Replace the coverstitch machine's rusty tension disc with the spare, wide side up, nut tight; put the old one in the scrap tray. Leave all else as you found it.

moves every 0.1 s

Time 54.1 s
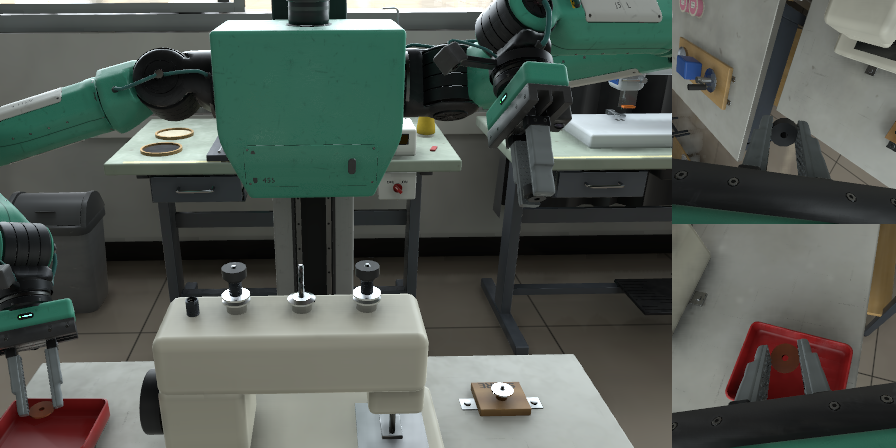C523 R413629405528573438409499458028e336576507 L557557399501574433485566573023e638522482

hold
R500504501
R500511501
R500518501
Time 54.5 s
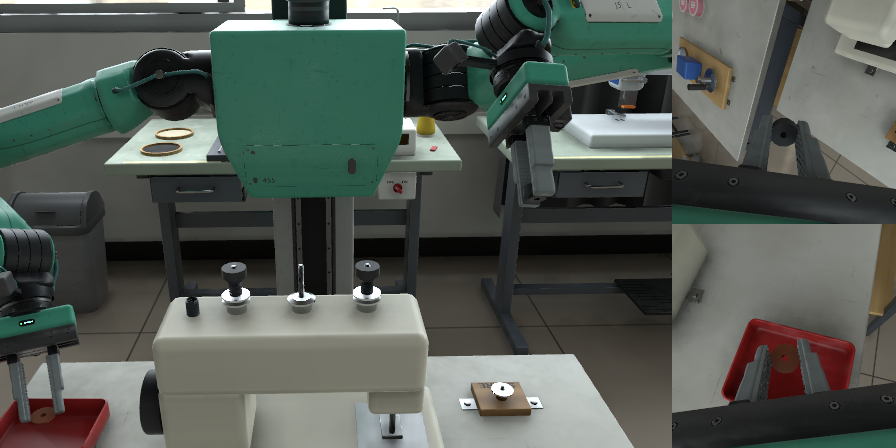C523 R413632405528573438409500458028e336577507 L557557399501574433485566573023e638522482

R500523501e503509498
R500520501
R500513501
R501507502
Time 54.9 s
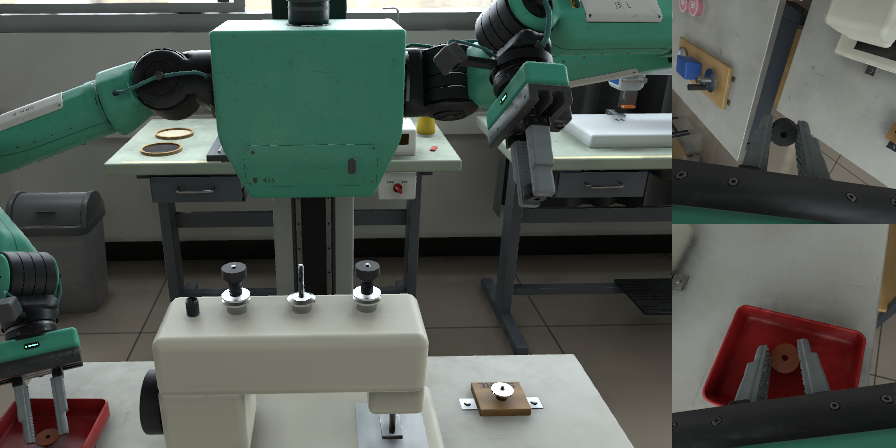C523 R413641405528573438409500458028e337580507 L557557399501574433485566573023e638522482

R501502501500499500512
hold
hold
R500499501
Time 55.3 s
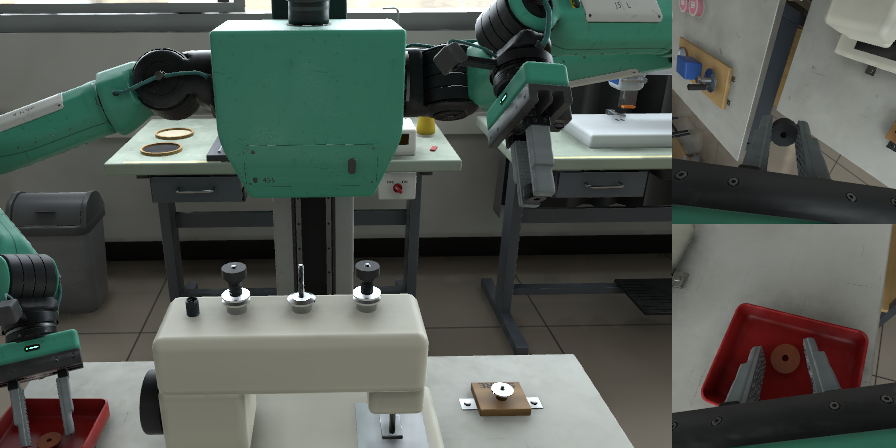C523 R413641405529573439410500457040e337580507 L557557399501574433485566573023e638522482

R500498501
R500493501
R501485501500499500500
R504474502500497500500
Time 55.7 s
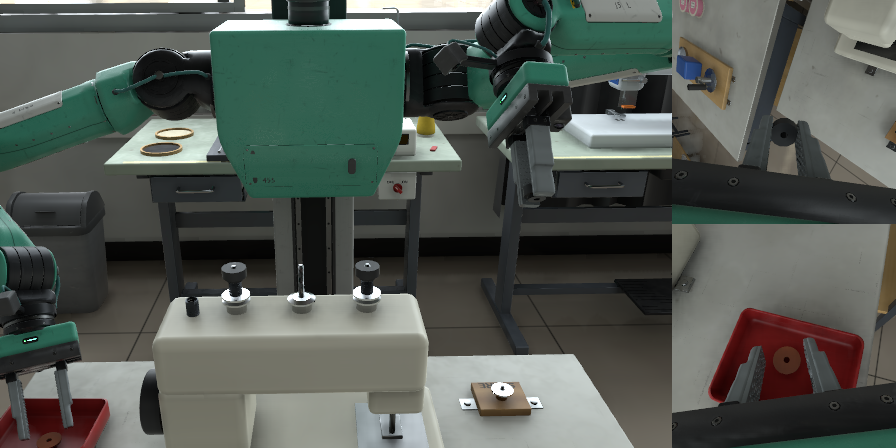C523 R413637405530573439410500456040e337579507 L557557399501574433485566573023e638522482

R509466505500495500503
R522469512500495500500
R537476518500495500500
R545482521500494500500
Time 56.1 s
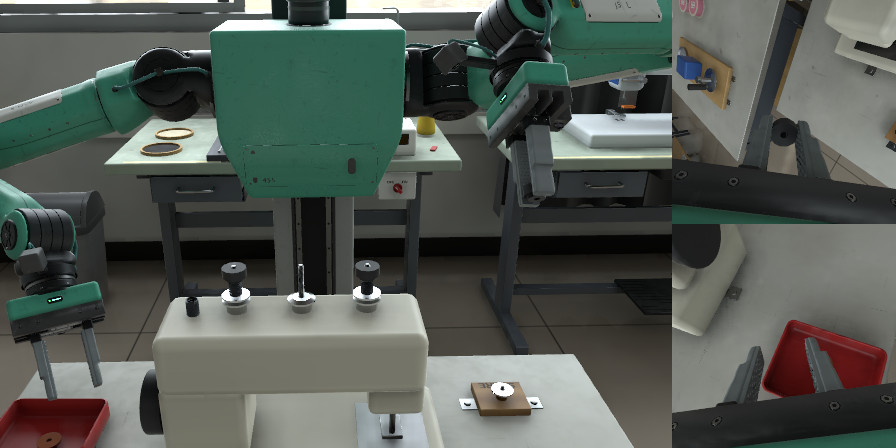C523 R425625410534574442414500449043e337577505 L557557399501574433485566573023e638522482

R547486522501494500500e511519481
R549488521501494500500
R549489518500494500500
R551491516500494500500
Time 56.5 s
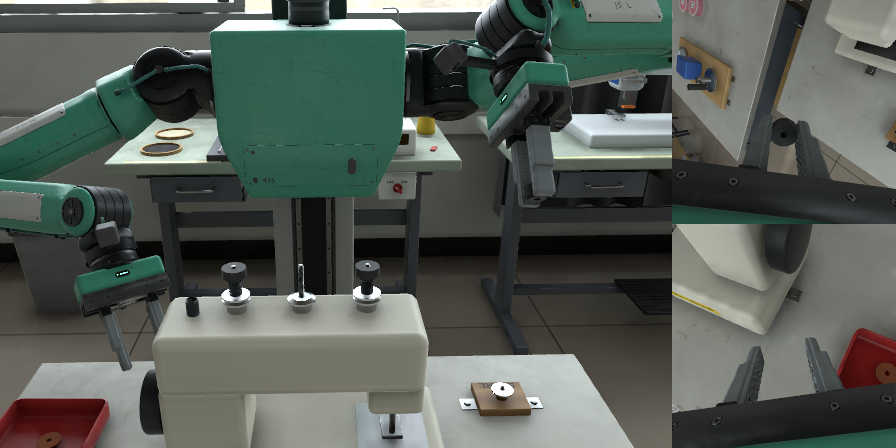C523 R446620419539574445419500441043e343587496 L557557399501574433485566573023e638522481

R551493513500495500500
R552494511500494500500e535531464
R553495509500494500500e539527462
R553497506500494500500
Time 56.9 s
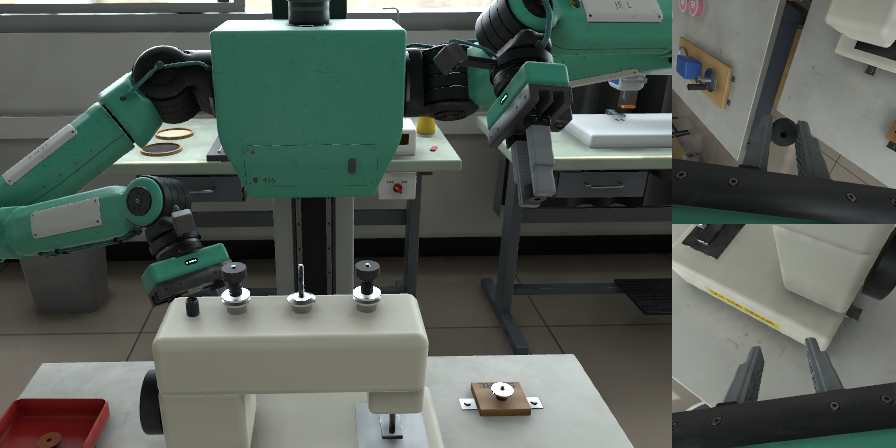C523 R469617423544574449424499435043e358601480 L558557399501574433485566573023e638522481

R553499504500494500500
R553499503500494499500
R552499503500494499500
R553499503500494500500
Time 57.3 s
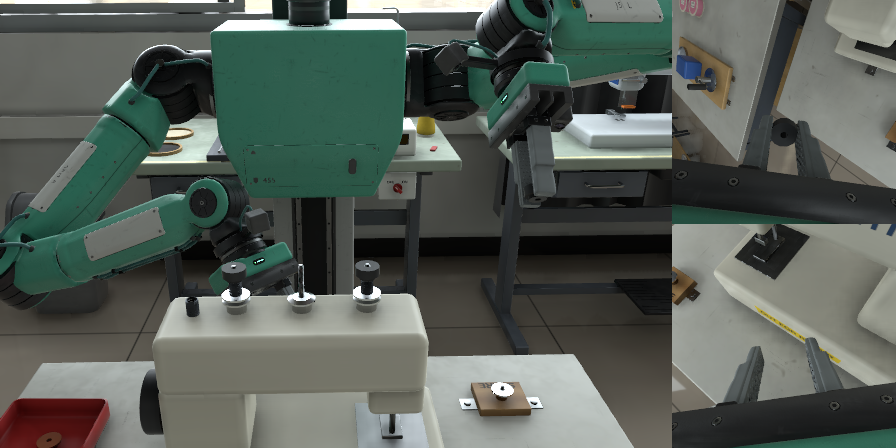C523 R493617424548574453431500428043e379611466 L558557399501574433485566573023e638522482

R553499503499494500500
R552500503499494499500e545505478
R552500503500493499500
R552502503500493499500
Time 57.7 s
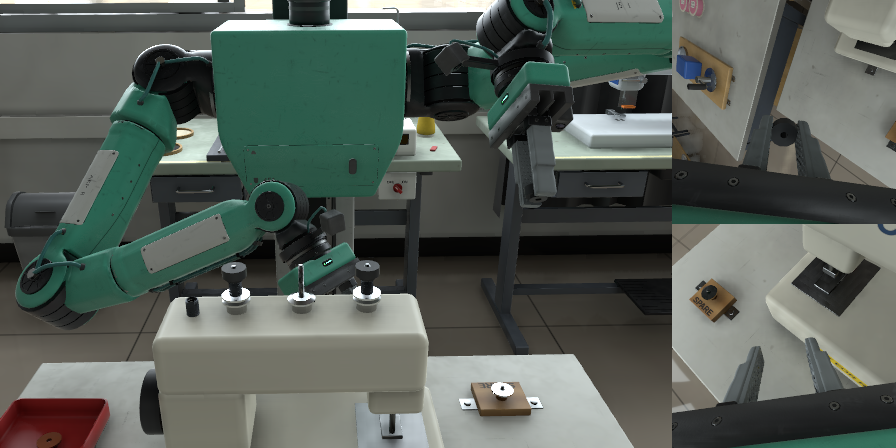C523 R517618424553574458438500421043e400614456 L558557399501574433485566573023e638522482

R551504503500494499500
R550506503499496499500
R550508503499497499500
R550511502499498499500
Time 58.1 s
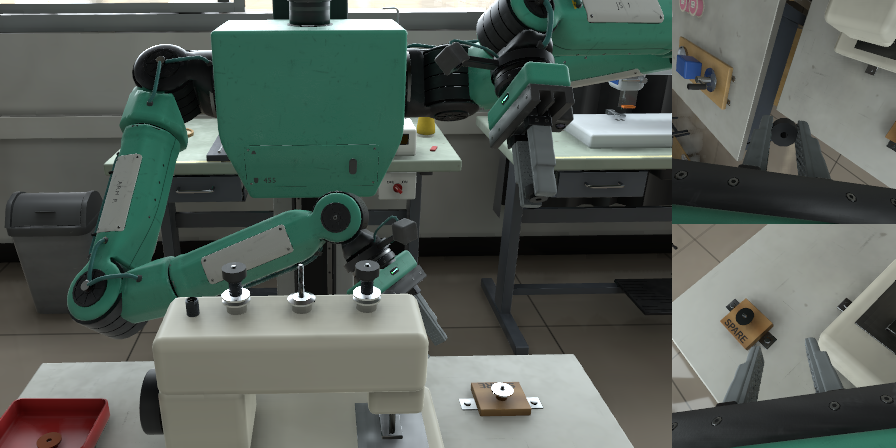C523 R540621425556573461443499418043e420616452 L558557399501574433485566573023e638522482

R548513502499499498500
R544513502499500498500
R539513502
R527510501499500499500
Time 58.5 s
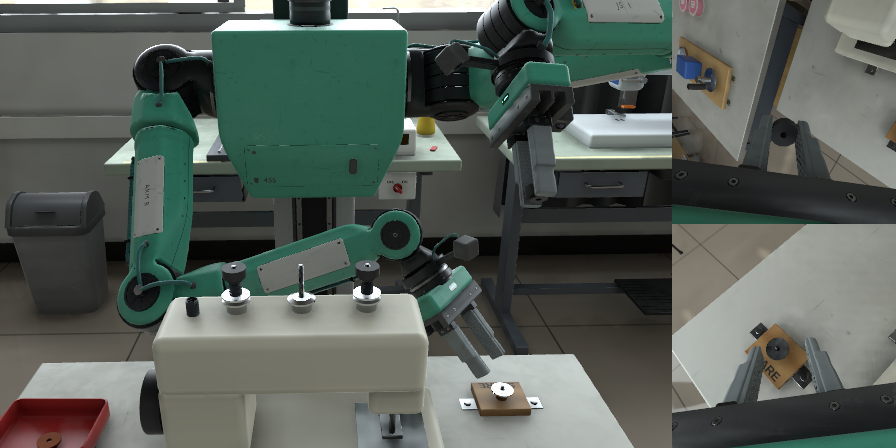C523 R559627426557572460444499417043e438617453 L558557399501574433485566573023e638522481

R515507501
R506503501
R501500501500500499500
hold
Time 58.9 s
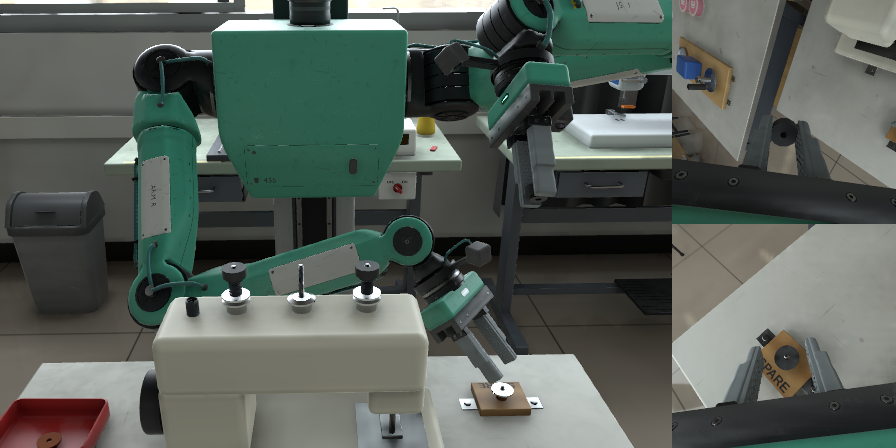C523 R562629426558571460444499417043e442617454 L558557399501574433485566573023e638522481

hold
hold
hold
R498499501
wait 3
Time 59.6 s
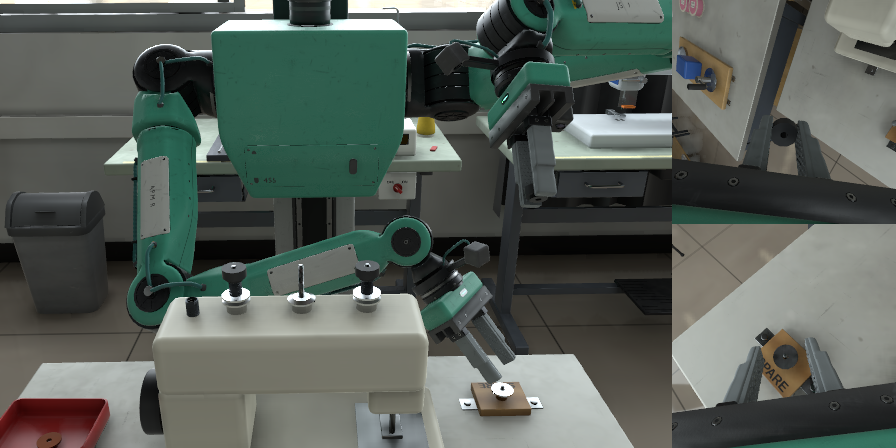C523 R562629426558571460444500417043e441618454 L558557399501574433485566573023e638522481

R500502500
R502506500
R503510499
R503513499
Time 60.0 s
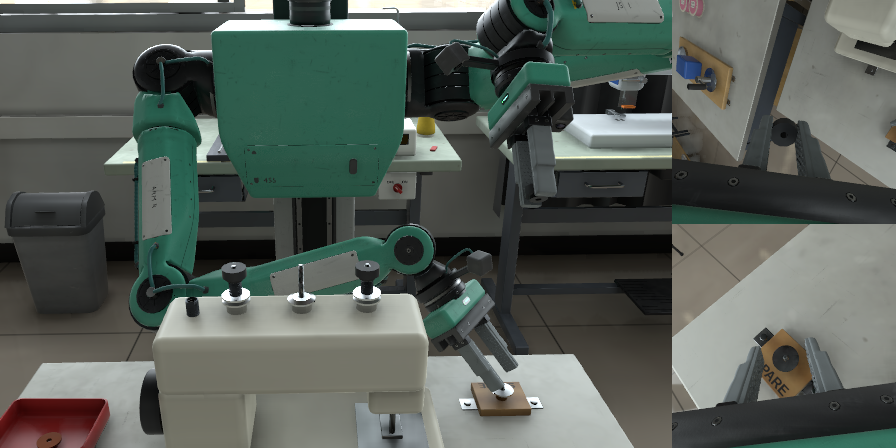C523 R563633425558571460444500417043e442618455 L558557399501574433485566573023e638522481

R502512500
R501508500
R499504501
R499501501
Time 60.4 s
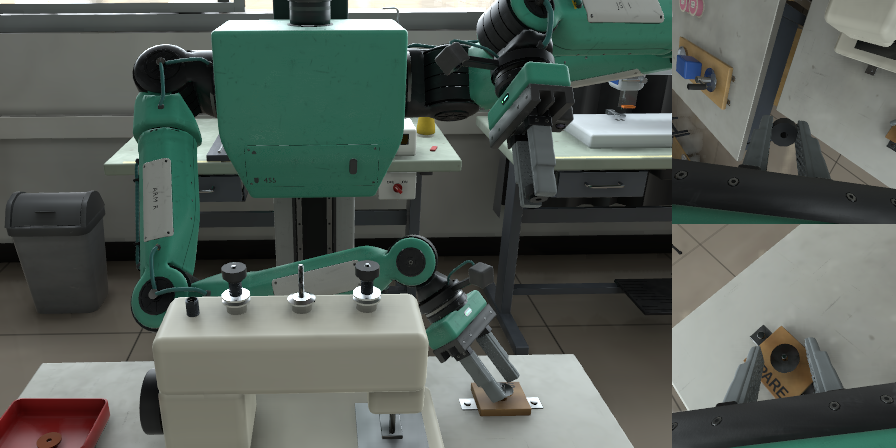C523 R564636425558571460444500417043e442620456 L558557399501574433485566573023e638522481

hold
hold
R499499501500500500479
hold
hold
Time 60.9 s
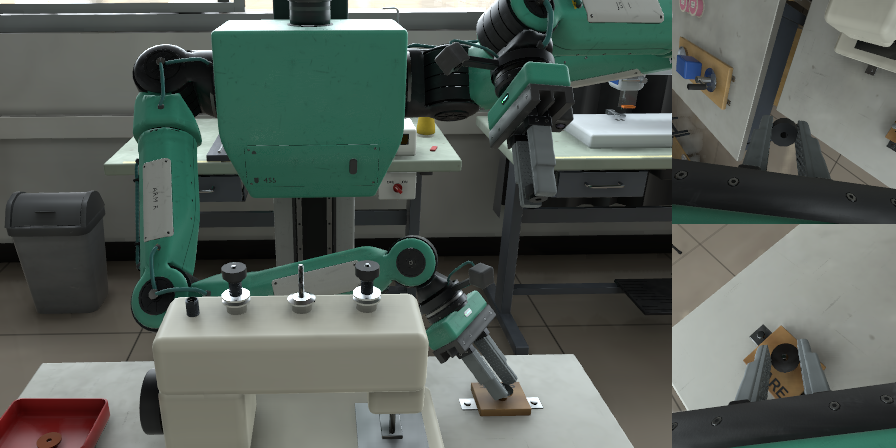C523 R564636425558571460444500417028e442620456 L558557399501574433485566573023e638522481

hold
R499498501
R499493501
R499487501500500500490
R499479501
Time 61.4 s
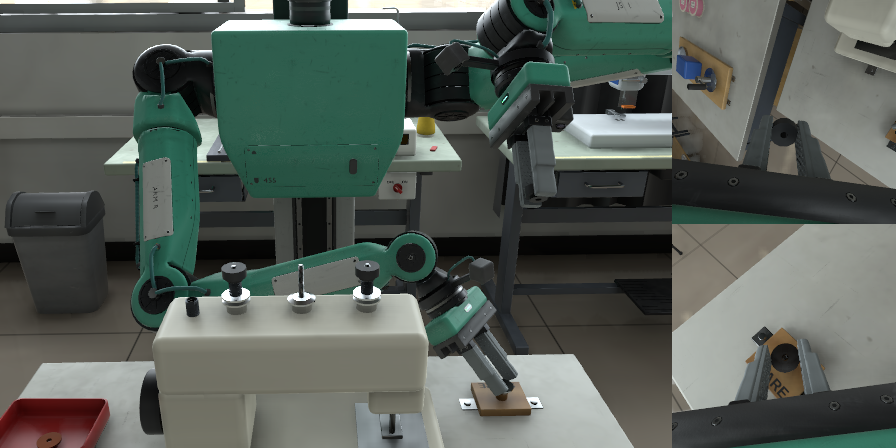C523 R564634425558571460444500417028e442619455 L558557399501574433485566573023e638522481

R496472500500501500500
R487465500500503500500
R477462500500505500500
R466465499500507500500
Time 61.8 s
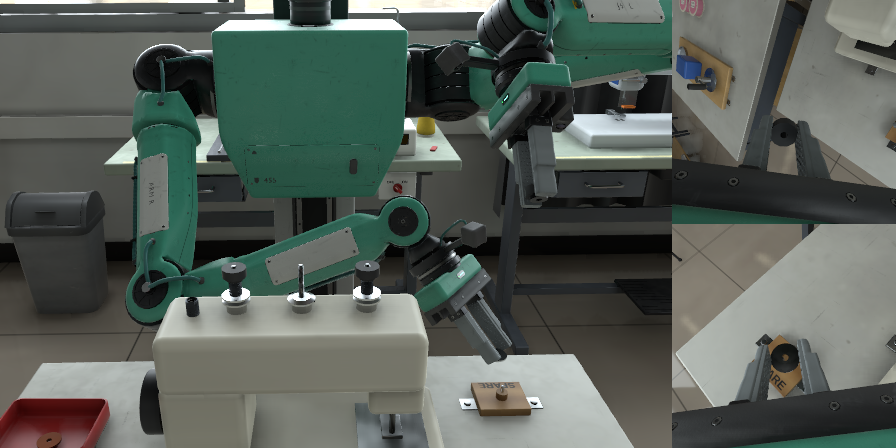C523 R558620425556571458440500420028e441615451 L558557399501574433485566573023e638522481

R459467498499508500500
R456469498499509500500
R457470498500509500500
R457470498500510500500
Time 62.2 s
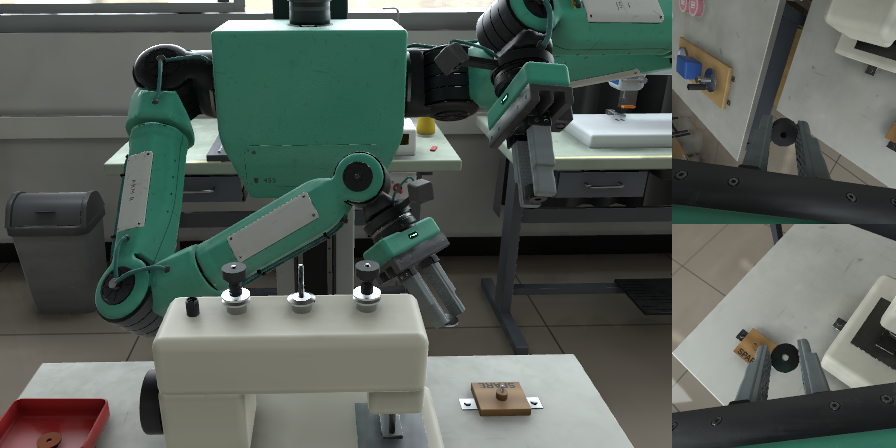C523 R540606424551570450430500428028e431613449 L558557399501574433485566573023e638522481

R456469498500510500500e472475483
R456469498500509500500e463460475
R456469496500509500500e463456477
R458469493501510501500e465457481
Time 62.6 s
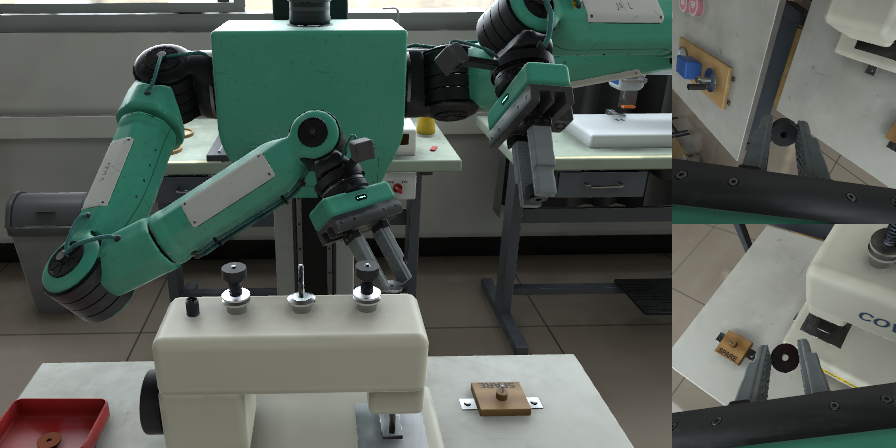C523 R521593422543570443421500439028e417599441 L558557399501574433485566573023e638522482

R460467489501510501500e467453484
R463465484500509500500e471461490
R466465478500509500500
R471465472500509500500e481469495
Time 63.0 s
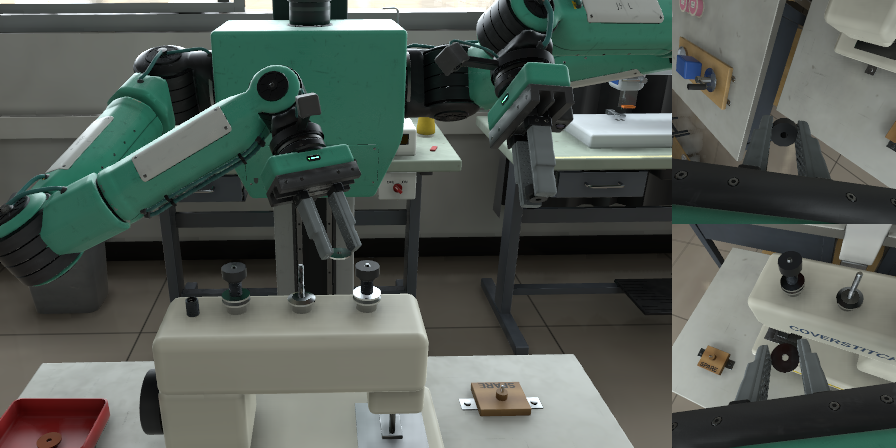C523 R505578415535571438413500451028e405582436 L558557399501574433485566573023e638522482

R476466468500509500500e482462494
R482471466500509500500e488471496
R487479467499507500500
R492492470499504500500
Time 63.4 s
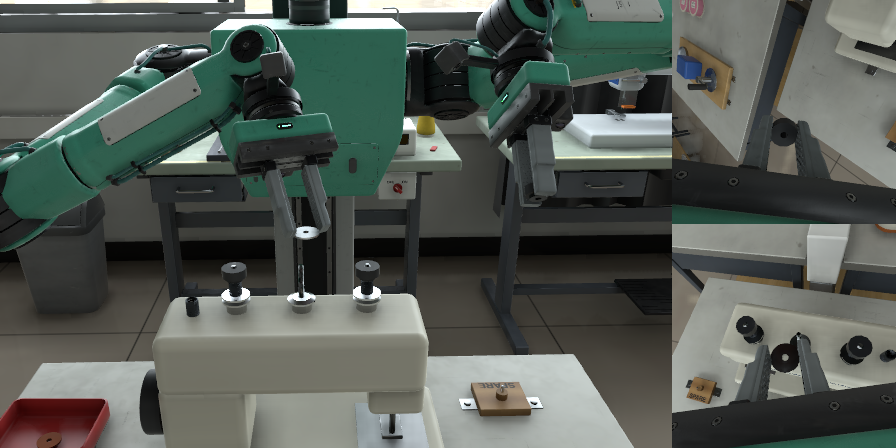C523 R497566400526571435407499462028e400569434 L558557399501574433485566573023e638522482

R496504476
R499509487
R499510497
R499506501
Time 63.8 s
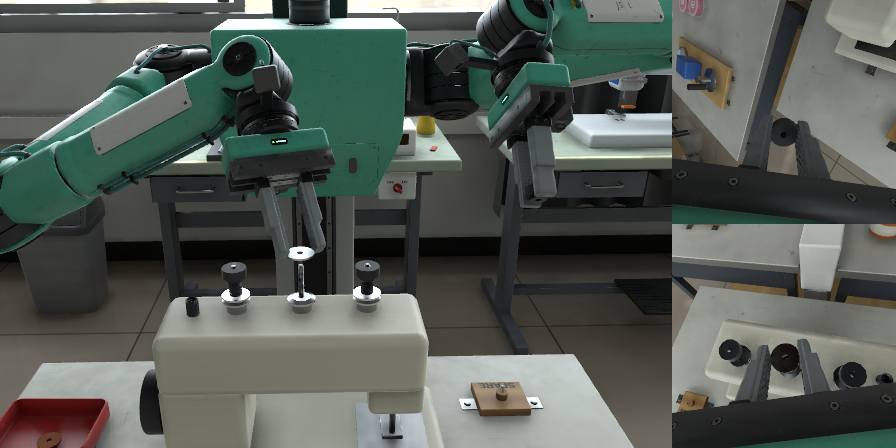C523 R496570393526571434407499463028e399571435 L558557399501574433485566574023e638522482

hold
hold
R500502501
R501504501
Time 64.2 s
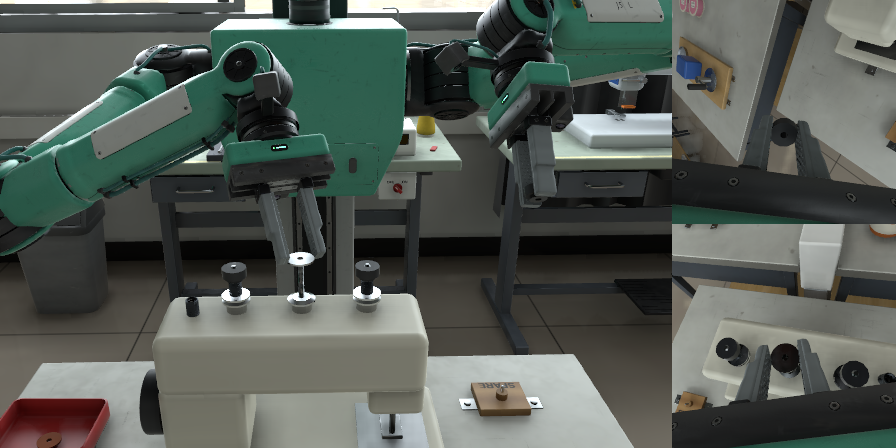C523 R496571393526571434407499463028e398572435 L558557399501574433485566573023e638522482

R500507501
R499509501
R499515501
R499518501
